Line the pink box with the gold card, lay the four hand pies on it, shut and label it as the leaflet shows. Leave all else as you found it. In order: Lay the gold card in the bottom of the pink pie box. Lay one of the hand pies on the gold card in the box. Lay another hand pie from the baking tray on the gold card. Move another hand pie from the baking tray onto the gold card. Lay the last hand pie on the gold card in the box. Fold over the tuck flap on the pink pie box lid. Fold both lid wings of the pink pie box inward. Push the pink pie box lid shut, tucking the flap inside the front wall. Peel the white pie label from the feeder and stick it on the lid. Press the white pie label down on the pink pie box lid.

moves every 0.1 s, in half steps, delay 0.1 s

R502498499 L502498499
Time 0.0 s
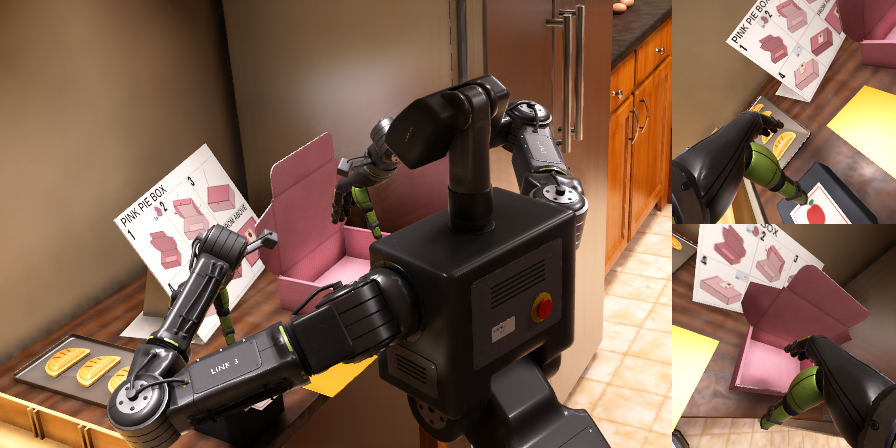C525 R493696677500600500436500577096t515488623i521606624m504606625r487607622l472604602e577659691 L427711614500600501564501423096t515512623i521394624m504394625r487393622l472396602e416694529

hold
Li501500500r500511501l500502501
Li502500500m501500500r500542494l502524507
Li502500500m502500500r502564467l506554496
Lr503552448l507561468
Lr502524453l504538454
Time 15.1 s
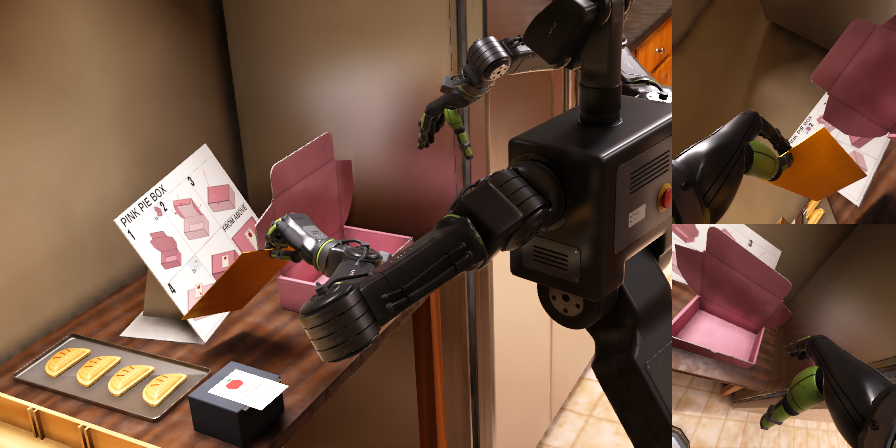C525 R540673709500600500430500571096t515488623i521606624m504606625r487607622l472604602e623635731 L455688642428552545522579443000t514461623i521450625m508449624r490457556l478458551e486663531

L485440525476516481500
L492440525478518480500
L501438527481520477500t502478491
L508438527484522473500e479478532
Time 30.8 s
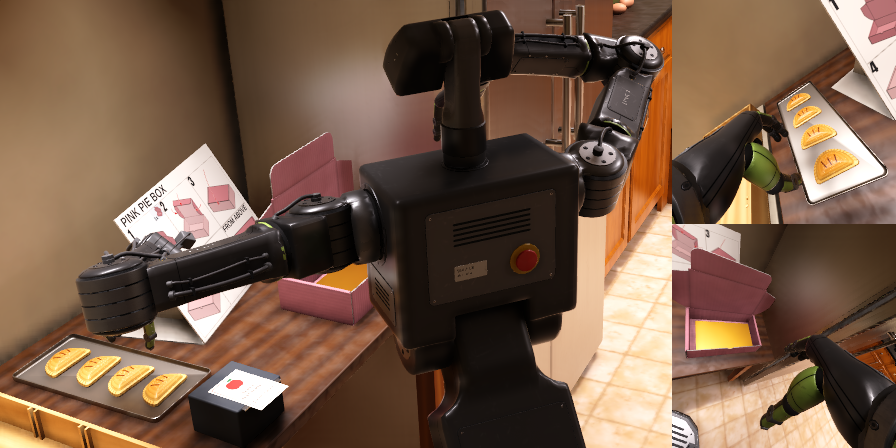C525 R541657673500600500471500596096t515488623i521606624m504606625r487607622l472604602e620626667 L392715615499600508590504456060t515491624i524416625m506416625r490459566l478461560e416644523

L528554534488482499500
L523532524492490498500
L514514510496494499500
hold
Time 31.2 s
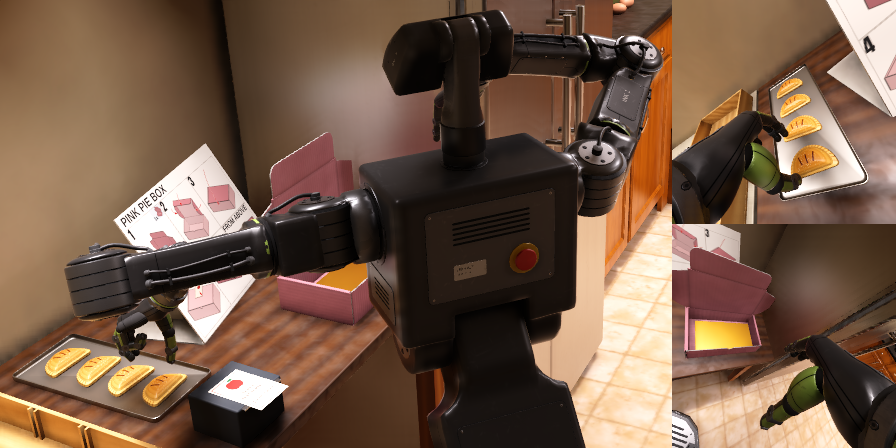C525 R541658674500600500471500596096t515488623i521606624m504606625r487607622l472604602e620626667 L397726621500600500594500467060t515491624i524416625m506416625r490459566l478461560e406649541

L502498499
hold
hold
hold
hold
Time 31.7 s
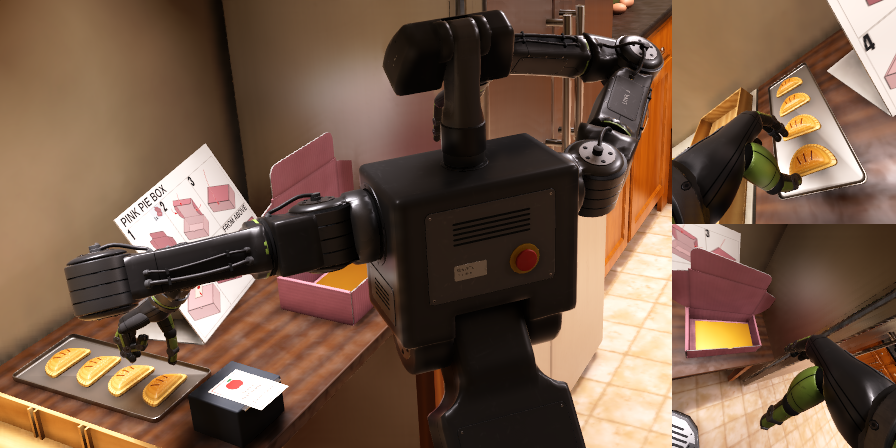C525 R541658673500600500471500596096t515488623i521606624m504606625r487607622l472604602e620626667 L397726621500600500595500468060t515491624i524416625m506416625r490459566l478461560e406649542

L501496498
hold
hold
hold
L502510501t500502500i500498500m500498500
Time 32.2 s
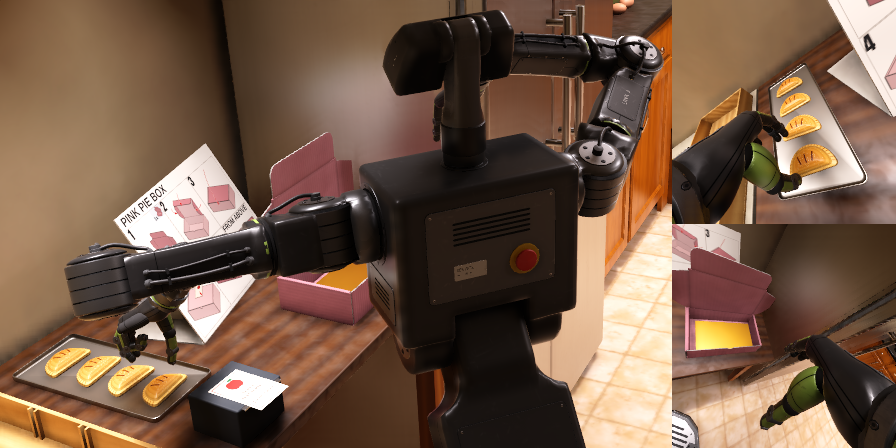C525 R541658673500600500471500596096t515488623i521606624m504606625r487607622l472604602e620626667 L397726621500600500595500468060t515491624i524416625m506416625r490459566l478461560e406649542

L501524502499500502500
L501542504
L499552504501500502500
L499550502
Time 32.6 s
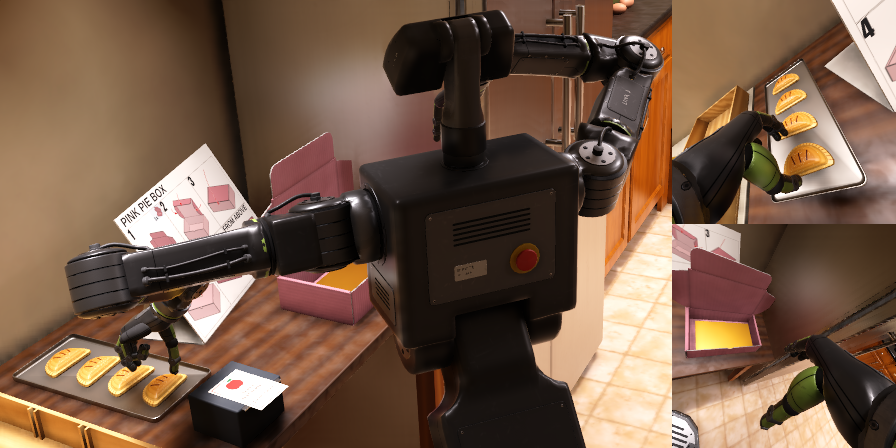C525 R541658673500600500471500596096t515488623i521606624m504606625r487607622l472604602e620626667 L397733622499600500595501468063t515492624i524414625m506414625r490459566l478461560e405650545

L502540501
L502528499
L502520499
L502510499
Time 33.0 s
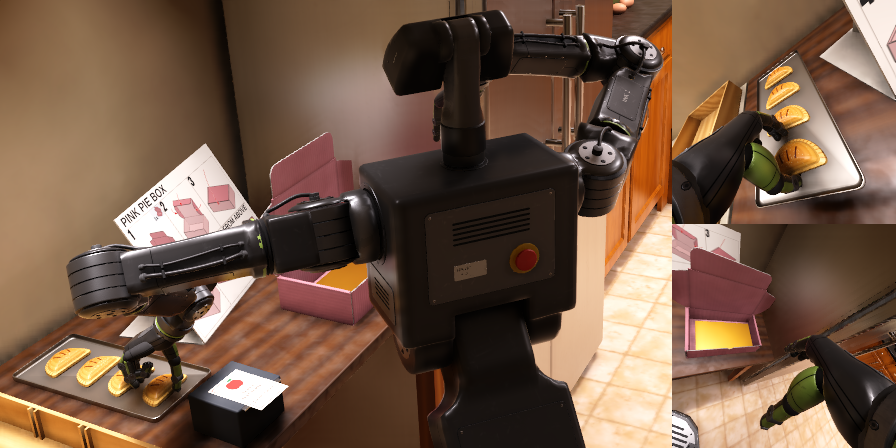C525 R541658673500600500471500596096t515488623i521606624m504606625r487607622l472604602e620626667 L396741622499600500595501468064t515493624i524414625m506414625r490459566l478461560e404653550

hold
hold
Lt500488500i500512500m500512500
L502498499
Lt501488500i500512500m500512500
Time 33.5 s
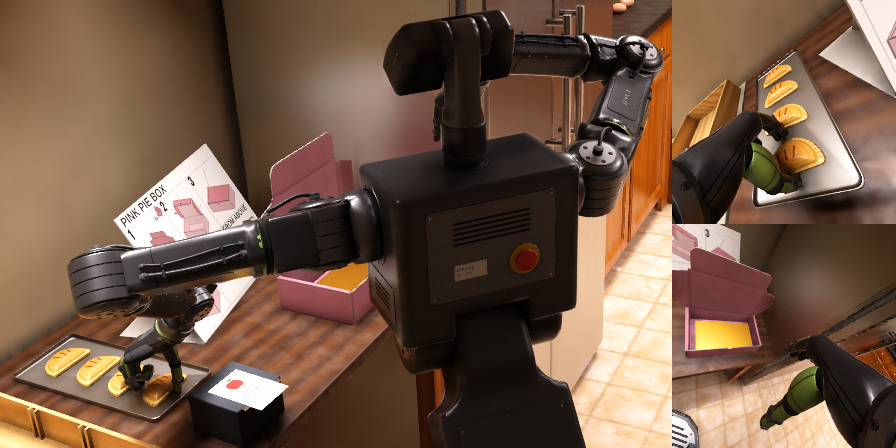C525 R541658673500600500471500596096t515488623i521606624m504606625r487607622l472604602e620626667 L396742622499600501595501467061t514492624i524416625m506416625r490459566l478461560e404653551

L501498498499500502500t501490500i500505500m500505500
Lt501497500i500505500m500505500
Lt500497500m500503500
Lt500495500
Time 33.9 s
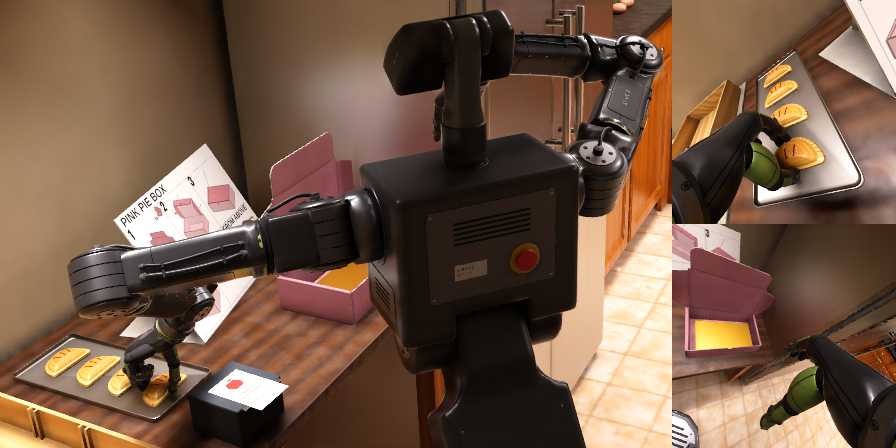C525 R541658673500600500471500596096t515488623i521606624m504606625r487607622l472604602e620626667 L396742622499600500595501467040t515483625i524428626m506428625r490459566l478461560e404653551

Lt500494500
Lt500497500
Lt501493498i500504499m500504499r500500498l501500498
Lr500500497l501500497
hold
Lt500496500r500500497l500500497
L502494499r500500497
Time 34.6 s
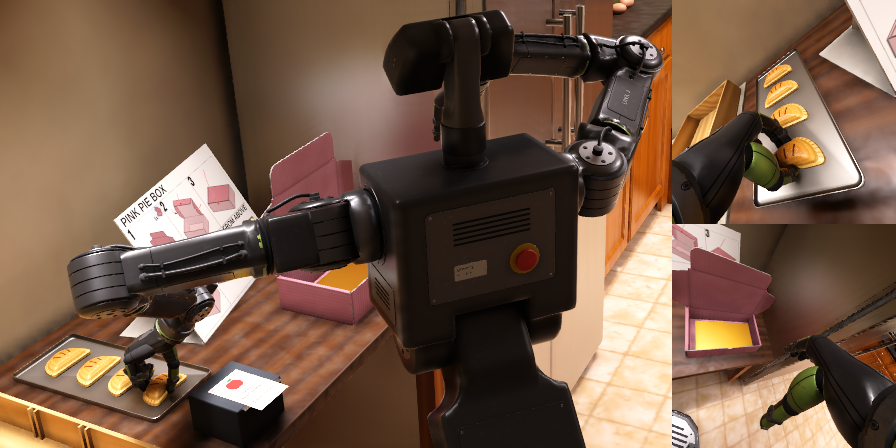C525 R541658673500600500471500596096t515488623i521606624m504606625r487607622l472604602e620626667 L396742622499600500595501467032t515478624i524431625m506431625r490459564l479461557e404653551

L502482499l500499498
L502468501t500496500i500502500m500502500r500499498
L502446501i500503500
L502430499t500497500
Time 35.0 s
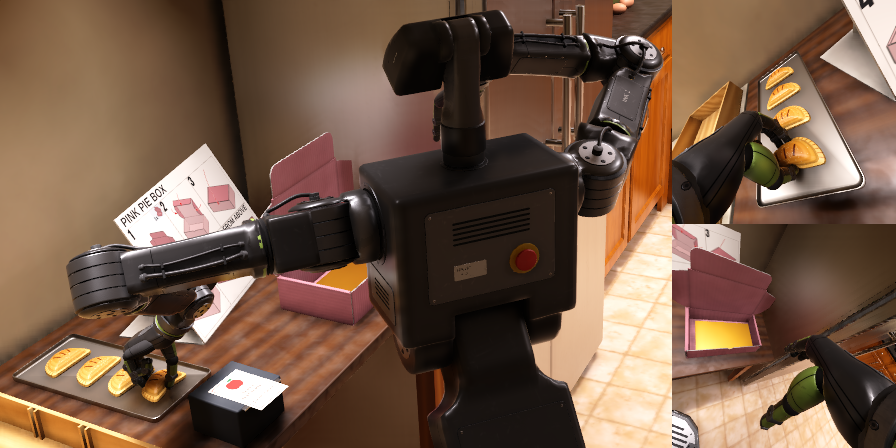C525 R540658673500600500471500596096t515488623i521606624m504606625r487607622l472604602e620626667 L396739622499600500595501467031t515477624i524432625m507432625r490459561l479460555e404652549

L504434499m500502500
L502452499r500500501l500500501
L500474500t500498500l500500502
L502490501m500502500r500501502
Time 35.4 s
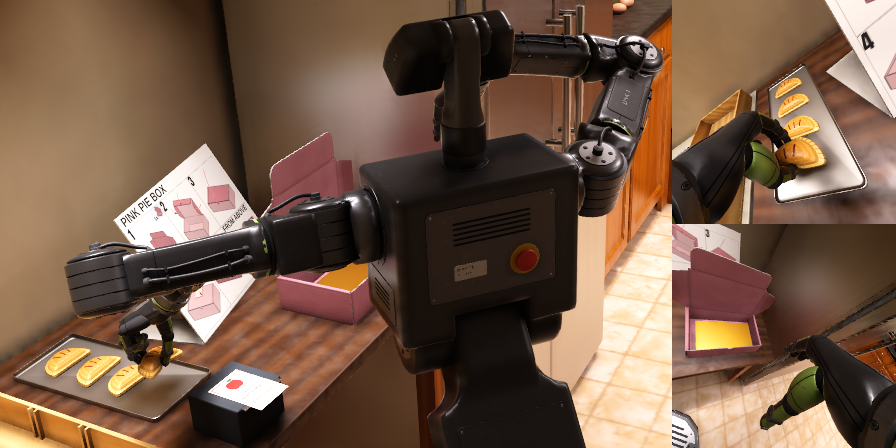C525 R541658673500600500471500596096t515488623i521606624m504606625r487607622l472604602e620626667 L396727622498600500595502467029t515477625i524433625m507433625r490459561l479460555e405649544

hold
Li500502500r500501502l501500501
L506498500
L520496503499500496500l500501501
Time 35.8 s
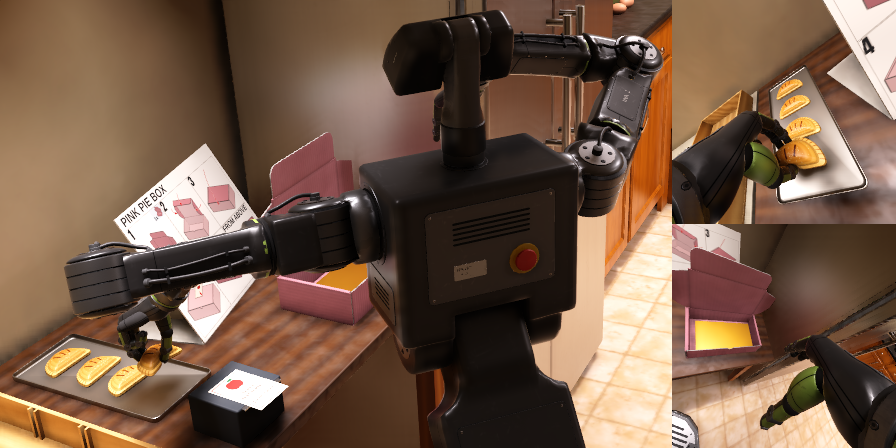C525 R541658673500600500471500596096t515488623i521606624m504606625r487607622l472604602e620626667 L396726622499600500595501467028t515477625i524434625m507434626r490460563l478460557e405649544

L540496512498502491500r500500501
L565490529497502489500l500500501
L588482543497502489500
L603474558497502489500m500502500
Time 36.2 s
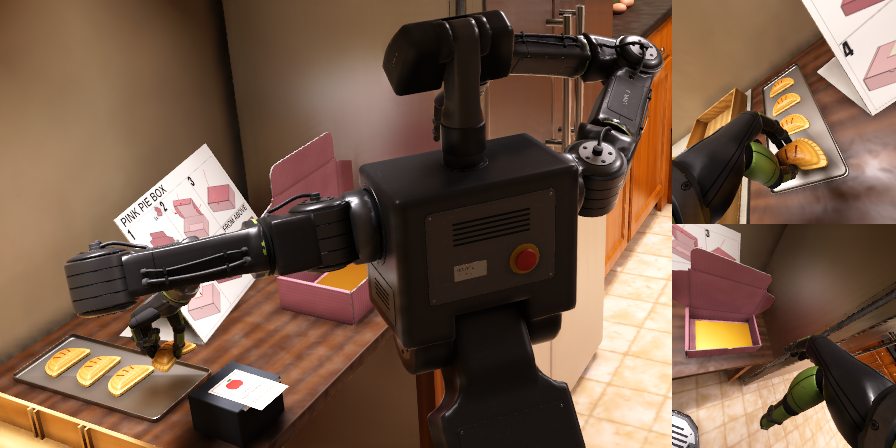C525 R541658673500600500471500596096t515488623i521606624m504606625r487607622l472604602e620626667 L404725625504600499594496467028t515477625i524434625m507434626r490460564l478461558e404650548

L609472565497504489500e488514609
L610470572498504491500
L609468576500504494500i500502500
L608472578498506493500
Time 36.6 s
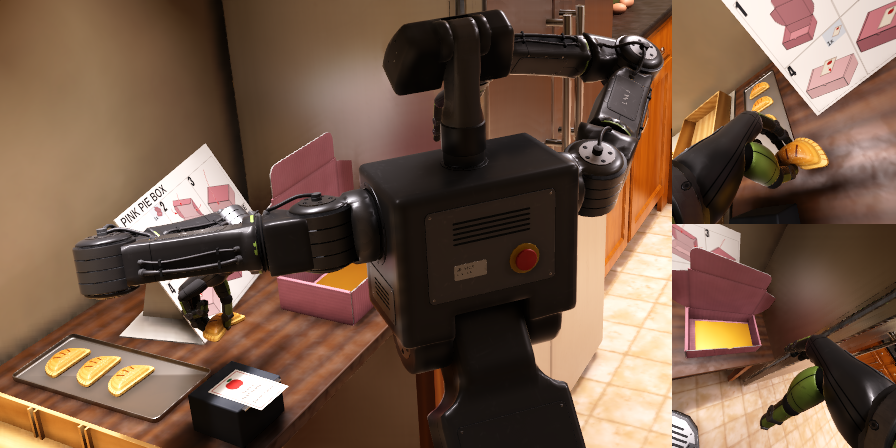C525 R541658673500600500471500596096t515488623i521606624m504606625r487607622l472604602e620626667 L427720639511599497593489464028t515477625i524434625m507434626r490460564l479460558e402654569

L606472579497506495500e531504636
L603474582499504496500t500497499e544500633
L602476586501506496500m500502499e556504626
L601480588501506498500e564504618
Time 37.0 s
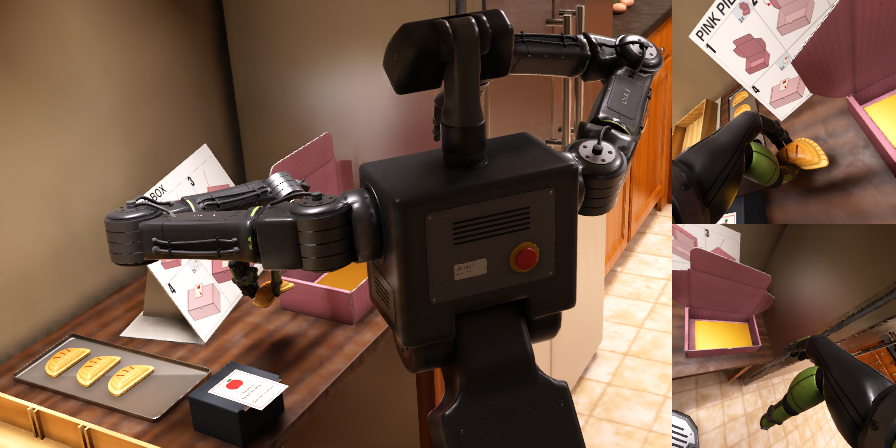C525 R541658673500600500471500596096t515488623i521606624m504606625r487607622l472604602e620626667 L449714656514599495591485461027t515477625i524435626m507435626r490460564l479460558e408655598

L599484590501506498500e575502610
L596488593501506498500e585502603
L591494596500508500500e588498591
L586500599502508501500
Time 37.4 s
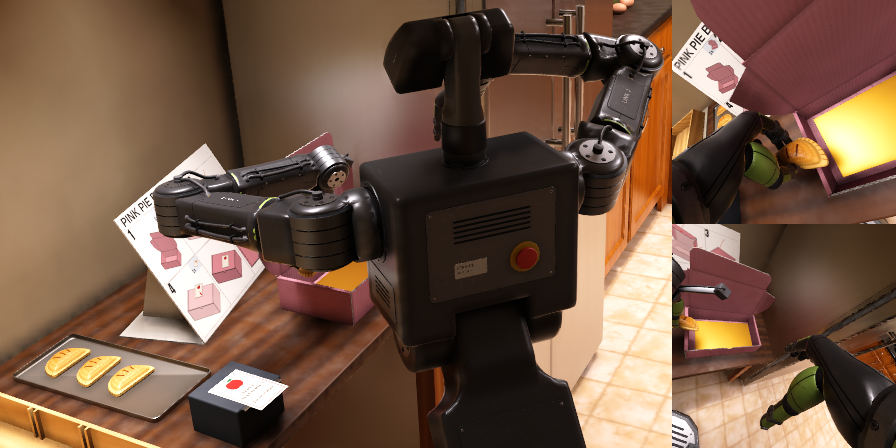C525 R541658673500600500471500596096t515488623i521606624m504606625r487607622l472604602e620626667 L470711676515599494589484458026t515476624i524435626m507435625r490460564l479460558e424656622

L583504602502508501500
L578514605501508502500
L572524605503508503500
L561540599503508503500
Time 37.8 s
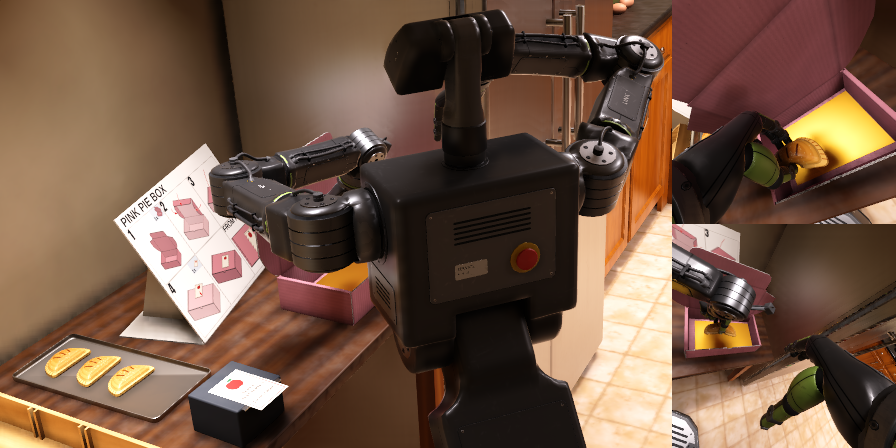C525 R541658673500600500471500596096t515488623i521606624m504606625r487607622l472604602e620626667 L488712698513599492587485453026t515476624i524435626m507435625r490460564l479460558e446657639

L548554587503506503500
L528570553503504503500e585532514
L510582519e549548500
L500580500e525556492
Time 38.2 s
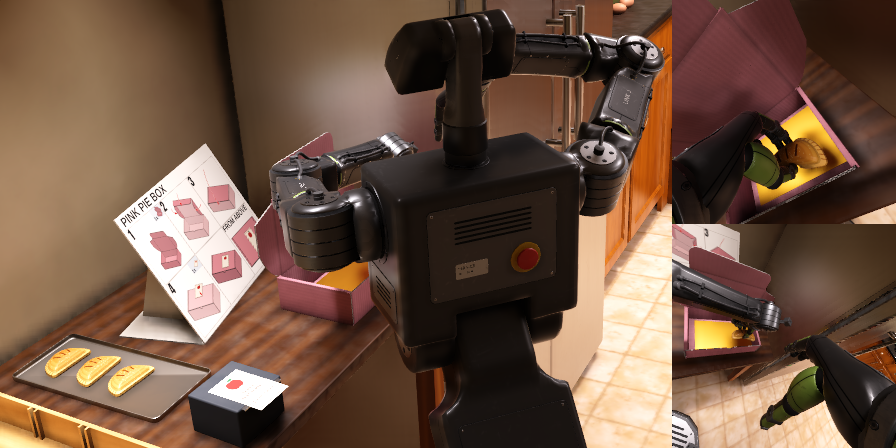C525 R541658674500600500471500596096t515488623i521606624m504606625r487607622l472604602e620626667 L500723716511599492585487449026t515476624i524435626m507435625r490460564l479460558e469662645

L495570495
L497552495
L499536496
L499518496
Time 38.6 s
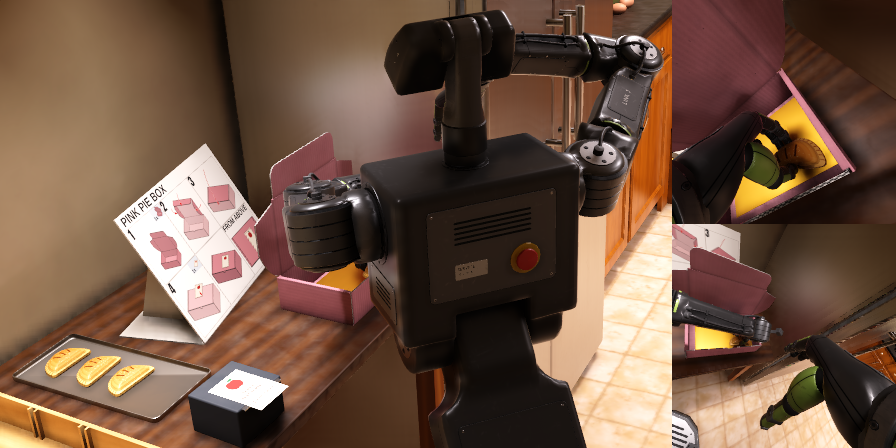C525 R541658673500600500471500596096t515488623i521606624m504606625r487607622l472604602e620626667 L500738717511599493585487448026t515476624i524435626m507435625r490460564l479460558e473671644

L497504497
hold
hold
L499504498t500499500i500499500m500499500
Lt500503500i500493500m500494500r500500501l500500501
